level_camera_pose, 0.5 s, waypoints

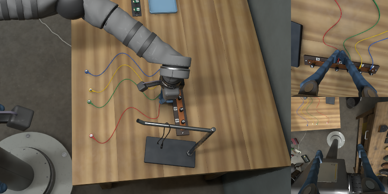R -220 525 115, 0 100 0, 20 0 -98, 124. L 138 998 402, 0 100 0, -10 0 100, 0. Camera 1022, 7 92 38, 100 -7 0
R445631279500600500520500402124 L534749350500600500490500600000

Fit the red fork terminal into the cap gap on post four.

L537749351500600499490501599000
